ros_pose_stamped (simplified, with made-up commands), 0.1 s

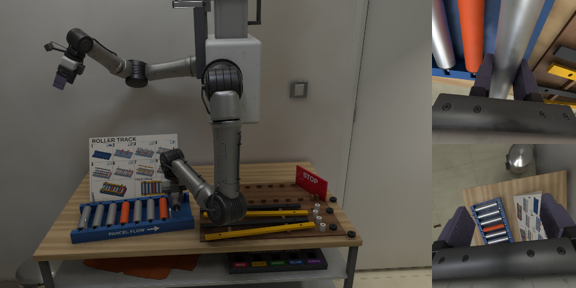R 635 -90 540, 50 0 -87, 0 -100 0, 94. L 228 60 92, 0 0 -100, -99 -14 0, 30. Base. Camera 95 1270 810, -2 -93 -37, -100 4 -3
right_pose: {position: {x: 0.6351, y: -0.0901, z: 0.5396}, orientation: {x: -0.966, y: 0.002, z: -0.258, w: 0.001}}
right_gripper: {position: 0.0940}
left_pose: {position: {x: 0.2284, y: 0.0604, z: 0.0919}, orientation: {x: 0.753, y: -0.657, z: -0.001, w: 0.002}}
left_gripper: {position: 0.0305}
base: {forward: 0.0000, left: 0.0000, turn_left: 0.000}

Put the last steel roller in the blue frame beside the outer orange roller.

left_pose: {position: {x: 0.2283, y: 0.0573, z: 0.0699}, orientation: {x: 0.754, y: -0.656, z: 0.001, w: 0.004}}
left_gripper: {position: 0.0245}
base: {forward: -0.0001, left: 0.0000, turn_left: 0.000}
